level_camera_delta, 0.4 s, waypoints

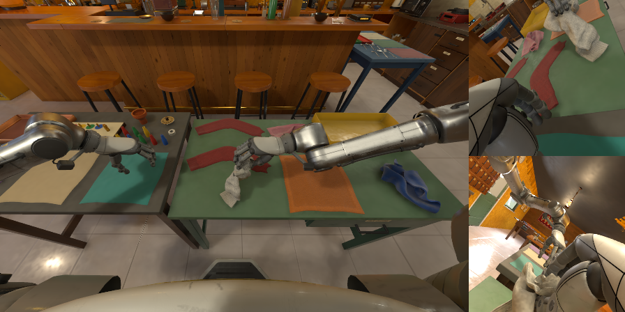R 29 429 316, -59 81 -4, -81 -59 -6, 7, tips 17 42 133, 24 64 134, 6 67 135, -11 62 131. L -342 457 331, 0 100 0, -87 0 -50, 69, tips 12 -8 134, 25 -94 135, 7 -93 135, -11 -94 131. Base. Head 0 50. Camera 1396, 0 77 64, 100 0 0

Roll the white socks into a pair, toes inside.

R484462497498498517496t500503499i500498500m500499500r500500500 L500500500500500500501t500500500i500500500m500500500r500500500 B500500500
